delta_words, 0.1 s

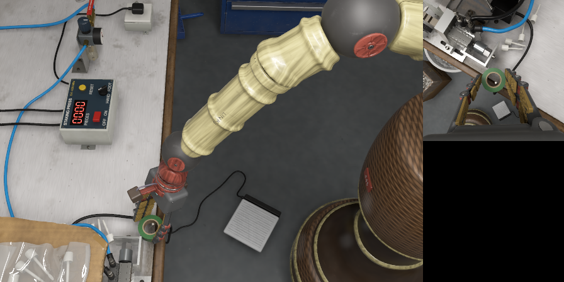R -118 1043 425, -29 94 -18, -55 -1 84, 59. Camera 1849, 2 84 54, 100 -3 0

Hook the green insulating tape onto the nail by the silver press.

R left 1 down 10 near 2 tipaway 0 close 5
